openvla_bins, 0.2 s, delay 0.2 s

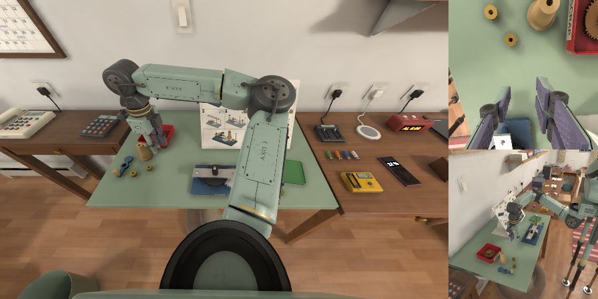R -247 -15 556, 0 66 75, 14 -74 66, 33. Base. Head 1 49. Camera 541, 0 -66 -75

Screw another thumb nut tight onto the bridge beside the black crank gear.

109 148 142 127 112 110 71 128 128 128 128 128
